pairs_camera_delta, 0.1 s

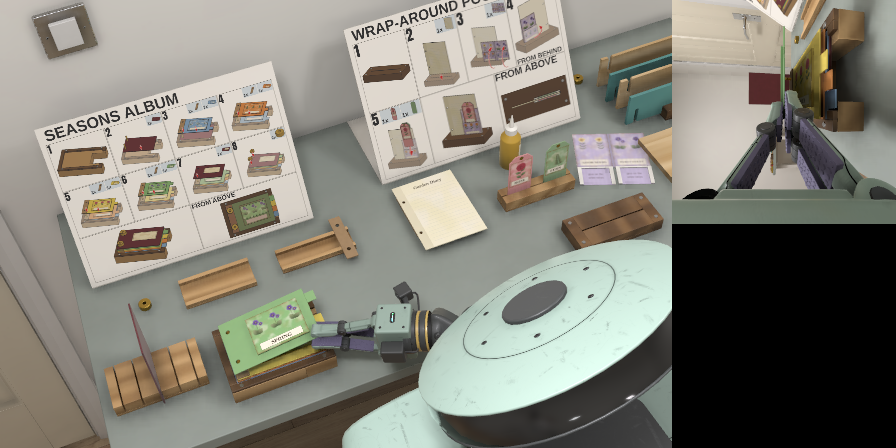R -21 172 1509, -97 5 25, 22 59 77, 1. Base. Camera 1337, -9 -65 -76

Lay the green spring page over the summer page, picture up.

position x=+2 y=+8 z=+10 rotation rx=-1.1 ry=-1.3 rz=+1.2 grip=-1
